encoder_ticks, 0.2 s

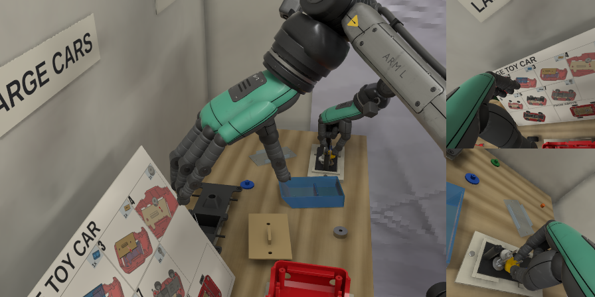R joints -40 3 59 131 42 -62 -4, 188 -535 46, 5 -4 -100, 82 -57 7, 0, tips 15 36 124, 16 56 126, 6 44 67, -10 41 59, -21 40 54. L joints 100 22 -74 99 61 -97 71, 510 -10 339, 0 0 -100, -100 0 0, 96, tips 15 12 123, 21 -106 124, 4 -106 125, -13 -107 122, -28 -104 102. Torso joints 281. Base. Camera 585 465 654, -12 -86 -50, -99 15 -3
1596,2083,2716,3541,2522,1345,2004,0,15,36,124,16,56,126,6,44,67,-10,41,59,-21,40,54,3184,2300,1209,3173,2742,945,2852,96,15,12,123,21,-106,124,4,-106,125,-13,-107,122,-28,-104,102,281,0,0,2048

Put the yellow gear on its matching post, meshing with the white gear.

1596,2082,2716,3540,2521,1346,2004,1,17,40,123,16,52,125,6,44,66,-10,41,59,-21,40,54,3184,2300,1209,3173,2742,945,2852,96,15,12,123,21,-106,124,4,-106,125,-13,-107,122,-28,-104,102,281,0,0,2048
